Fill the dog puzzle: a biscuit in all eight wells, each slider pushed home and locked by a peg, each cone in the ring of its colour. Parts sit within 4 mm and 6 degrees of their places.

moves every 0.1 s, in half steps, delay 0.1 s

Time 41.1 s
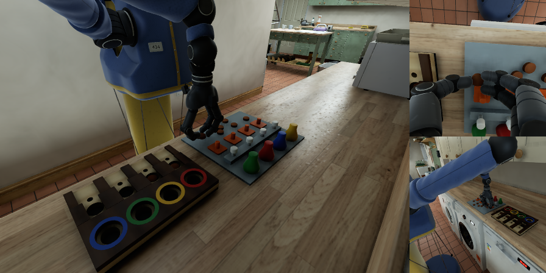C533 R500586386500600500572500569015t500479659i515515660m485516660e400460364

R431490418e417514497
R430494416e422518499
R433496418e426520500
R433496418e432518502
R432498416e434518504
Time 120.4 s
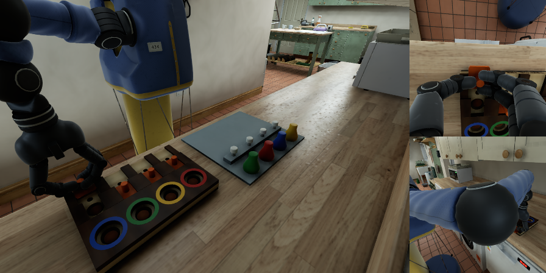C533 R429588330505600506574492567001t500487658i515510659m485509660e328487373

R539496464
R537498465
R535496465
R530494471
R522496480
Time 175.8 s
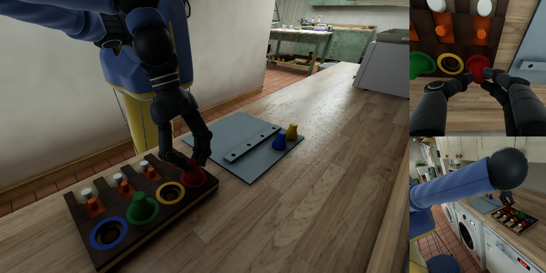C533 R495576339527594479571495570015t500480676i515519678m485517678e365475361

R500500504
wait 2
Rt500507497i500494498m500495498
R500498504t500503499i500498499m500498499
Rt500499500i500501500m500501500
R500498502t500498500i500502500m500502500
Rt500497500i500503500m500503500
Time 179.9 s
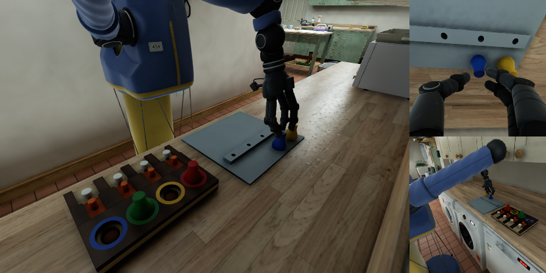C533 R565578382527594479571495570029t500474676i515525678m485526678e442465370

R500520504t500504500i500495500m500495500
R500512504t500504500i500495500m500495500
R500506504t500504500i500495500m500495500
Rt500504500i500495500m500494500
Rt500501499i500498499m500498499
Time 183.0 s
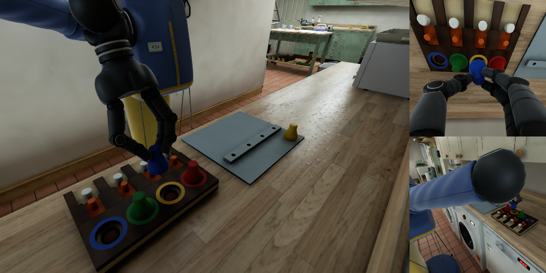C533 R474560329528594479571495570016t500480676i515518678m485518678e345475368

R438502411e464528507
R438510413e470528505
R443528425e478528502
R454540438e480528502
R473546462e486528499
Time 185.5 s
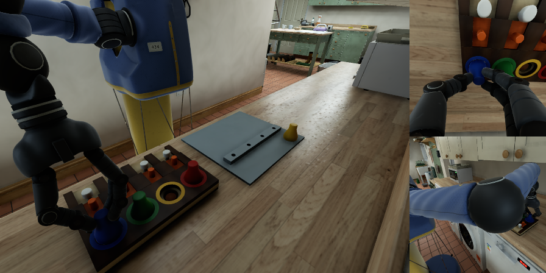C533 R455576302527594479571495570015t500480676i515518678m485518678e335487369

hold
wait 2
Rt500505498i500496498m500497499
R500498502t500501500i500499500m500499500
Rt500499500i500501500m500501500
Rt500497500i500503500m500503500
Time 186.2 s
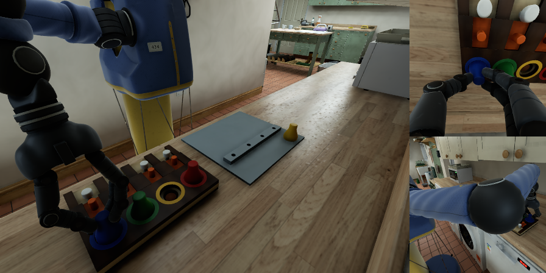C533 R455577303527594479571495570016t500479676i515518678m485519678e335488369

Rt500496500i500504500m500504500
R500494504t500493500i500509500m500507500
R500482504t500495500i500507500
R500470504
R505464508
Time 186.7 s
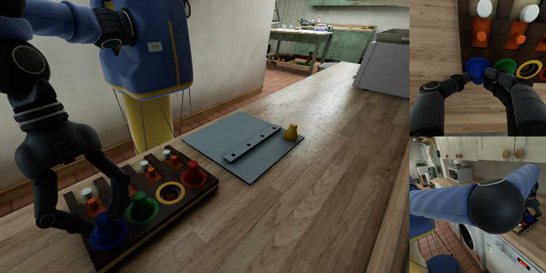C533 R455576303527594479571495570030t500472676i515525678m485525678e335487369

R515466513
R539472531e524478494
R565480551e539474489
R582486563e553476483
R588492569e561480481
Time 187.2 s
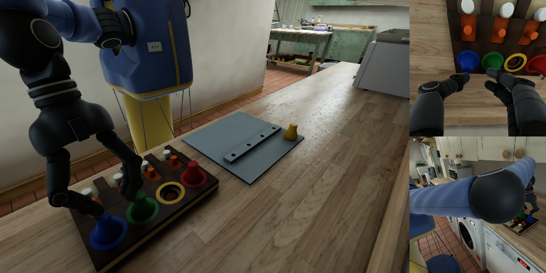C533 R463569308527594479571495570033t500472676i515527678m485527678e339482368

R589496571e567480480
R589496571e567478482
R590496570e573478484
R588496569e575480485
R589496571e579480487
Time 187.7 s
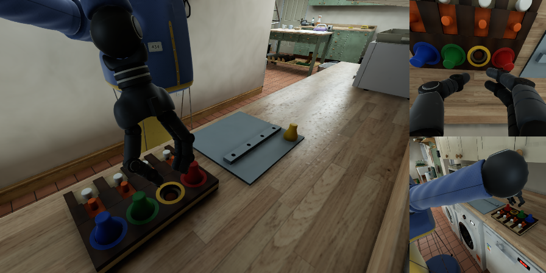C533 R486569326527594479572496570033t500472676i515527678m485527678e357475363

R590496570
R590496570500500500500
R590496570e592484492
R590496570e594482496
R593496572e596482500
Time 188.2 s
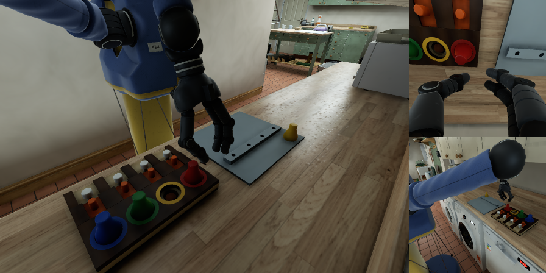C533 R510569344526594479572496570033t500472676i515527678m485527678e380469361

R591496572e597488502
R588496569e595494504
R590496570502500500500e599494507
R590498570e602492513
R590496570e600492517
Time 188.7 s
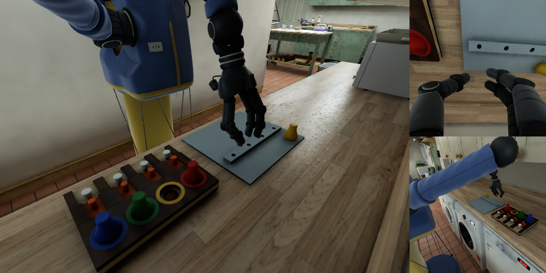C533 R534569362526594479572495570033t500472676i515527678m485527678e407464362

R590496570e598496519
R590496570e598498521
R589498571e599500525
R588498569e597502530
R590500570e597506534
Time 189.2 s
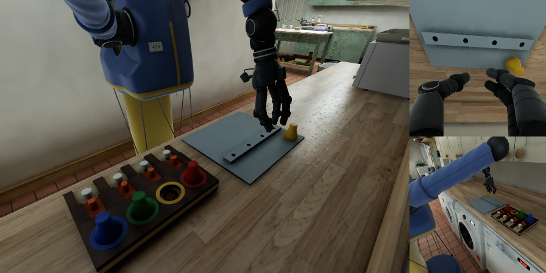C533 R557569379526594480572495569033t500472676i515527678m485527678e434461368

R584506565e591510534
R575514558e583514531
R554522543
R535528529
R513524513
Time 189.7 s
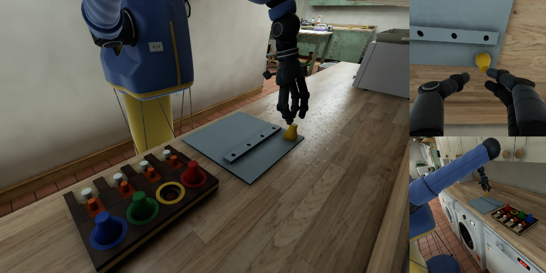C533 R578572395526595480572495570033t500472676i515527678m485527678e456463377

R503516506
R500506504
R500500504
hold
hold
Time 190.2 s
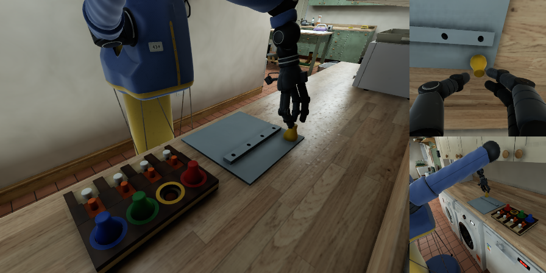C533 R580576396526594480572495570033t500472676i515527678m485527678e459466377

hold
R500508502t500504500i500495500m500495500
R498520504
R498524504i500495500m500495500
R500520504t500504500i500495500m500495500
R500512504t500504500i500495500m500495500
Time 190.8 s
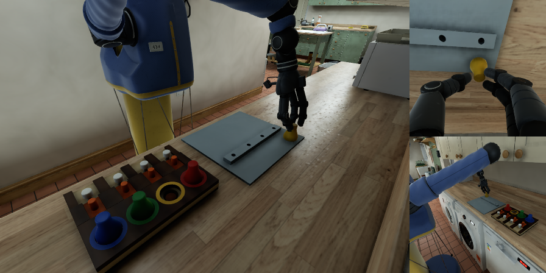C533 R579580396526594480572495570024t500476676i515522678m485522678e459468377

R500506504i500495500m500495500
Rt500504501i500495500m500495500
Rt500501499i500499499m500498499
R500500502t500505498i500496498m500496498
R500498502t500509496i500494497m500494497
R500484502
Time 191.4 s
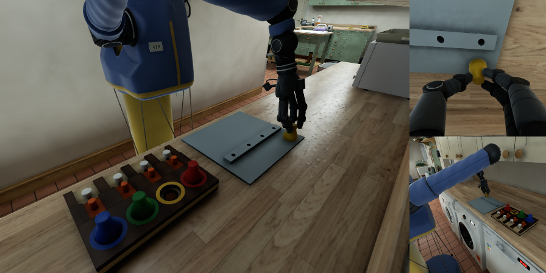C533 R579582396526594480572495570017t500479676i515518678m485518678e460469376

R498464502t500509497i500493498m500493498
R488434501e483462508
R474414496
R449410488
R426428482500500502500
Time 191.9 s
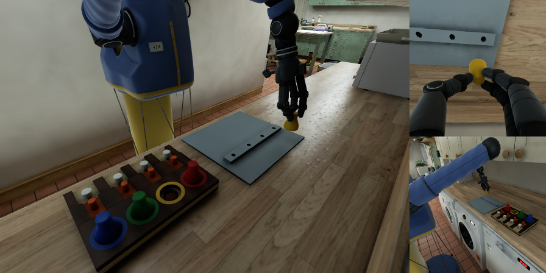C533 R576568395527594480572495570016t500479676i515518678m485517678e455462377

R410454478e414476475
R401476475e405488470
R395490473e399498467
R395496471e399506469
R395498471e395510471
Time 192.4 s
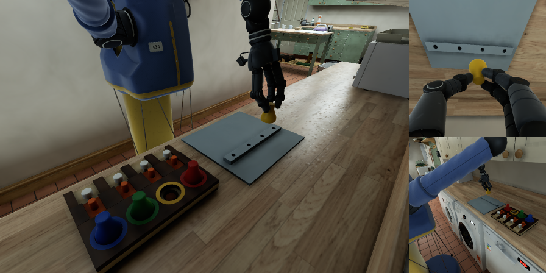C533 R551559388527594480571495570016t500479676i515518678m485517678e431455371

R395498467e391514473
R400496461e392516477
R402498454e388520480
R405500448e390524484
R409498442e392528487
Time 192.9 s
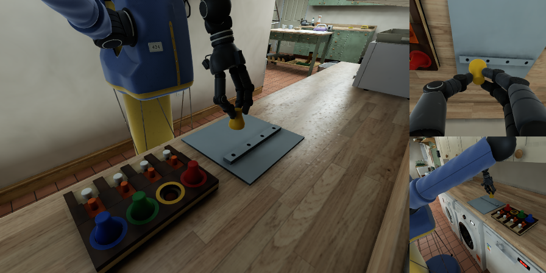C533 R524559377527594480571495570016t500479676i515518678m485517678e402458365

R414498435e397528493
R420498431e401528497
R425498424e405530498
R431496420e414534500
R436496415500500500500e424532503
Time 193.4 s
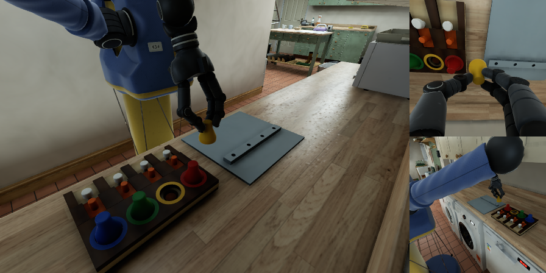C533 R502560358526594480571495570015t500479676i515517678m485517678e375465363

R440498413e432530504
R442504413e440528505
R442512417
R449528426
R461542441
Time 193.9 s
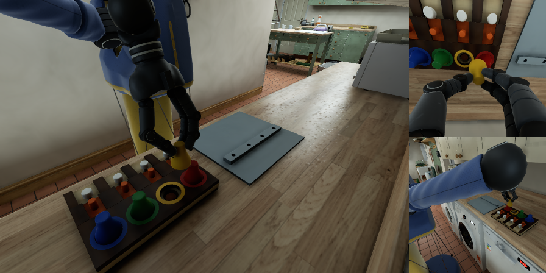C533 R486562334526594481571494570015t500479676i515517678m485517678e358472364

R477546464
R488542483
R496528496
R498516502e500508498
hold
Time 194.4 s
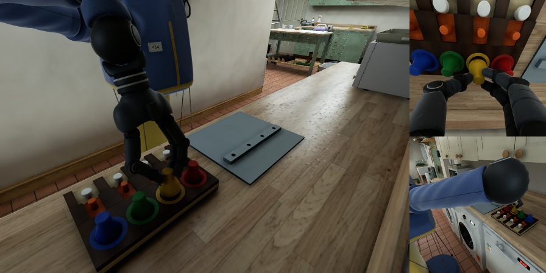C533 R482573327526594480571495570015t500479676i515517678m485517678e353480363

hold
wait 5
R500498504
R502502504
R502506504
R502508504
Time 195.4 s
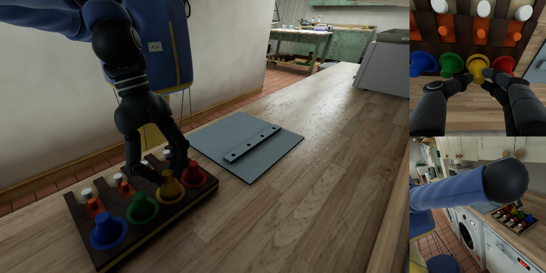C533 R482574327526594480572495570015t500479676i515517678m485517678e353480363

R500508504
R500508504
R500506504
R500502504
hold
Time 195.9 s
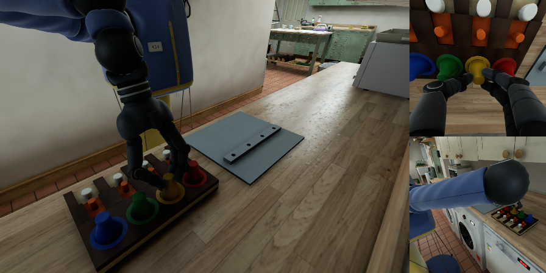C533 R482577327526594480572495570015t500479676i515517678m485517678e354481363

hold
R500498502t500507498i500495499m500495498
R500500502t500503499i500498499m500498499
Rt500499500i500501500m500501500
Rt500498500i500502500m500502500
Rt500497500i500503500m500503500
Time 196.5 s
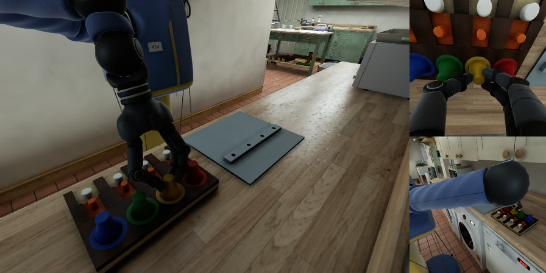C533 R482577327526594480572495570017t500479676i515518678m485518678e354481363

R500494504t500496500i500504500m500504500
R500482504t500489500i500513500m500513500
R500462504
R495432508e491474511
R483412518498500502500t500497500i500504500
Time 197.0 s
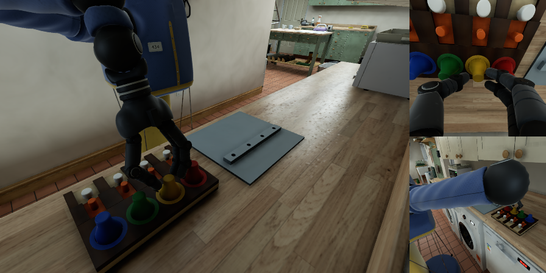C533 R482574327526594480571495570038t500469676i515529678m485529678e353480363

R463416535
R444436551498502504500
R427460565498502504500e436502526
R420480571498502504500e428512528
R420492571498502504500e428524526
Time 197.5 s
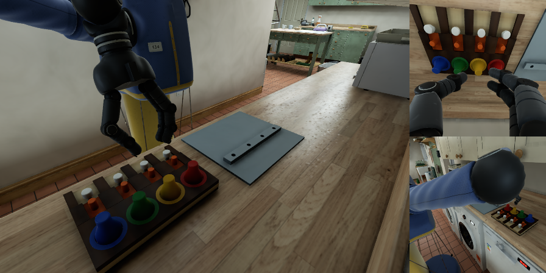C533 R471557337525594478572497569044t500466676i515533678m485533678e342475369

R429496564e438526524
R444498551500500504500e450512522
R457502540e460504522
R474500526e475500516
R485498517
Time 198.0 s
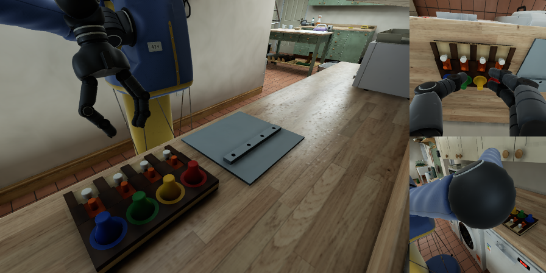C533 R454556351523594476573500569044t500466676i515533678m485533678e327478375

hold
hold
hold
hold
hold
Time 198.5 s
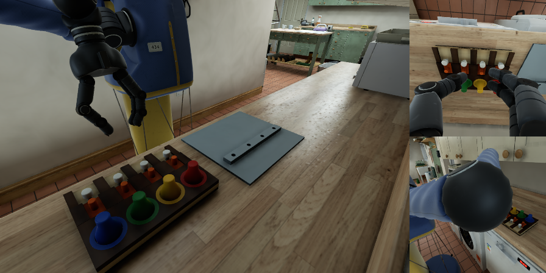C533 R452556353522595477573500569044t500466676i515533678m485533678e326478377

hold
hold
hold
hold
hold
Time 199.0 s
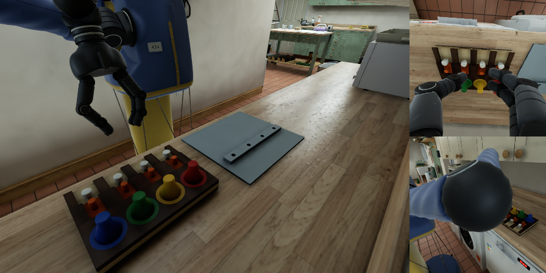C533 R452556353522595477573500569044t500466676i515533678m485533678e326478377

hold
hold
hold
hold
hold
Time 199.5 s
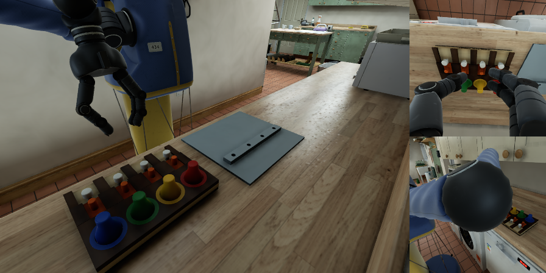C533 R452556353522595477573500569044t500466676i515533678m485533678e326478377

done
